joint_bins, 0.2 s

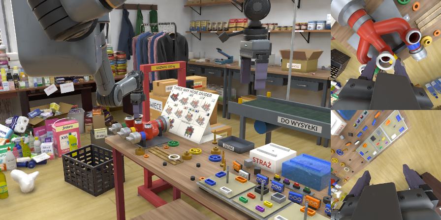R joints 115 15 -113 86 -75 26 160, 529 -78 453, 0 0 -100, 0 -100 0, 94. L joints 7 18 67 80 3 -99 -92, 223 714 156, 0 0 -100, -36 -93 0, 52. Torso joints 657. Base. Camera 160 -923 606, 13 96 -25, 99 -13 -2

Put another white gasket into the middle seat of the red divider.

128 128 128 128 128 128 128 255 128 128 129 121 127 136 128 115 128 128 128 128
